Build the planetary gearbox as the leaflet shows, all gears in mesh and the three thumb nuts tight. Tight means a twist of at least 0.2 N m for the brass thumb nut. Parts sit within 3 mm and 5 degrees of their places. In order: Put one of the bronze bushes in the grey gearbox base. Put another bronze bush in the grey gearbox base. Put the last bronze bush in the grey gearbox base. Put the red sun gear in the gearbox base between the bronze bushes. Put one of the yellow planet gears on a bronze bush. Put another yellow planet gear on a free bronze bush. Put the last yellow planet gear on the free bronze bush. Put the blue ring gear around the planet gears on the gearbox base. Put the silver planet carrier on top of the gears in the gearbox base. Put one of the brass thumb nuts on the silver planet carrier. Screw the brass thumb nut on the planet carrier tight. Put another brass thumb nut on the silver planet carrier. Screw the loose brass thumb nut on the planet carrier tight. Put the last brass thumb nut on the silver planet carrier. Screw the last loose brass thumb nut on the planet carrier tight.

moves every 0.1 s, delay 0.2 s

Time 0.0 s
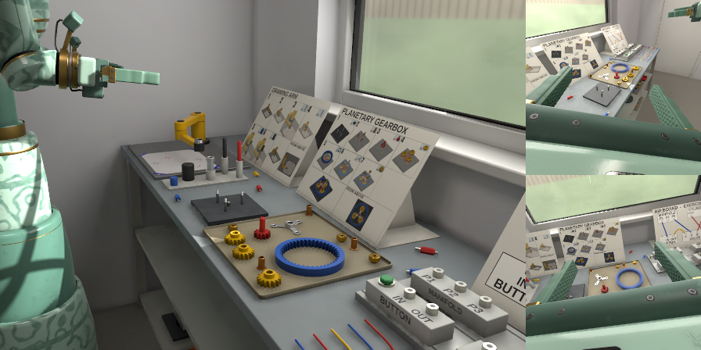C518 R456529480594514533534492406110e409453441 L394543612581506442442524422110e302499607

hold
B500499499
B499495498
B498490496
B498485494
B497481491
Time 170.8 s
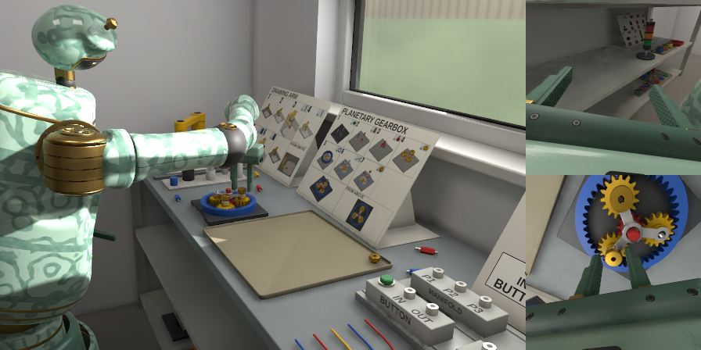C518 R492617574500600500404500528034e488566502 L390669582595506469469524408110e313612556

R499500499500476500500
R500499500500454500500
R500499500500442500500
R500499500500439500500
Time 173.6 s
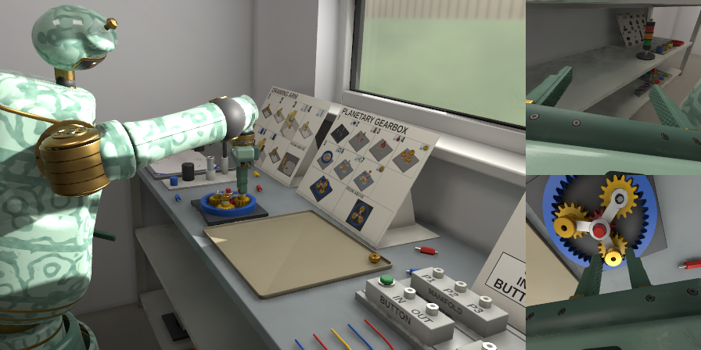C518 R492617574500600500476500597034e487552502 L390669582595506469469524408110e313612556

R500499499500500500467
hold
hold
hold
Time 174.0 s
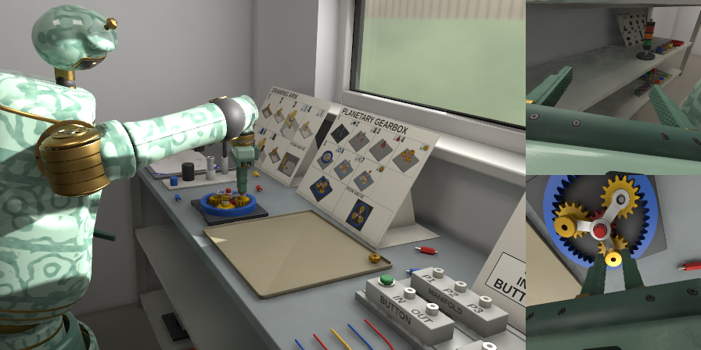C518 R492617574500600500475500597023e487552502 L390669582595506469469524408110e313612556

R500499500500504500500
R500499500500522500500
R500499500500542500500
R500499500500553500500
R500499500500555500500
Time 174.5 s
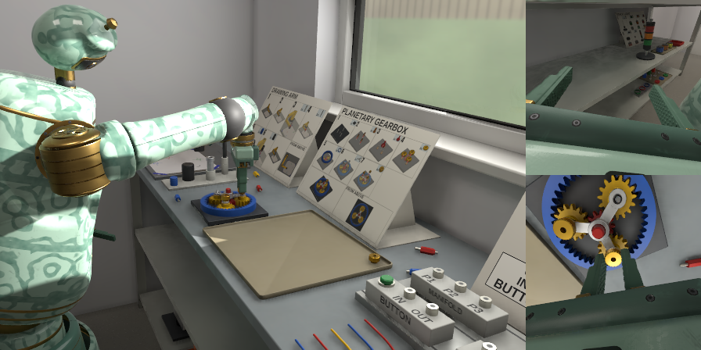C518 R492617574500600500481500598023e487552502 L390669582595506469469524408110e313612556

R500499500500556500500
R500499500500555500500
R500499500500555500500
R500499499500555500500e502507499
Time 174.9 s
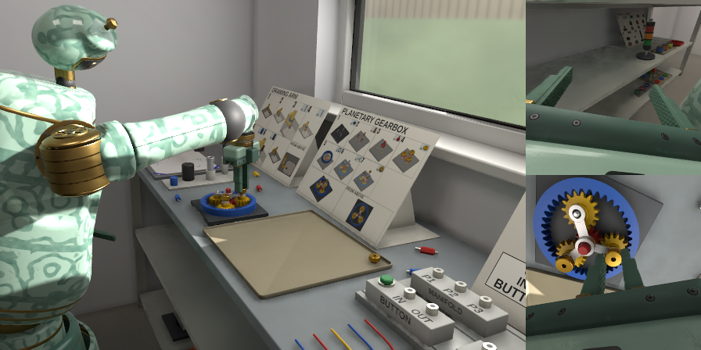C518 R492617574500600500561500579023e487553502 L390669582595506469469524408110e313612556

R500499499500555500500
R500499499500555500500
R499499500500555500500
R499499500500555500500
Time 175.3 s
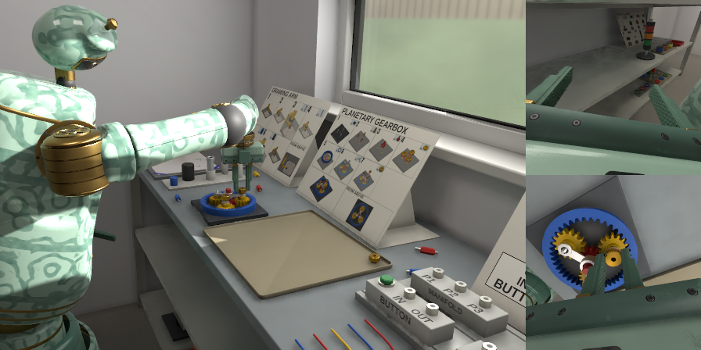C518 R492617574500600500599500512023e488555502 L390669582595506469469523408110e313612556

R499499499500555500500
R499499499500555500500
R499499499500555500500
R499499499500556500500
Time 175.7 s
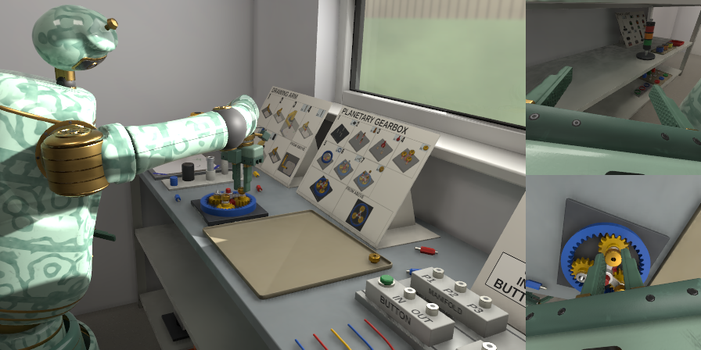C518 R492617574500600500578500437023e488557502 L390669582595506469469523408110e313612556

R499499500500556500500
R499499500500554500500
R499499500500549500500
R499499500500542500500
